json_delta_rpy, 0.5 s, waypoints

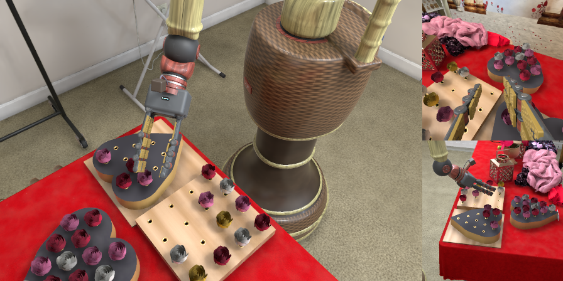R 557 306 161, 45 69 -57, 85 -53 2, 44. Camera 560 750 747, -19 -62 -76, -96 29 0

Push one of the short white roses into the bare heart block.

{"arm": {"position": {"x": -25.2, "y": 153.3, "z": -54.2}, "rotation": {"roll": 1.1, "pitch": 0.8, "yaw": 1.9}, "grip": 0.35}}
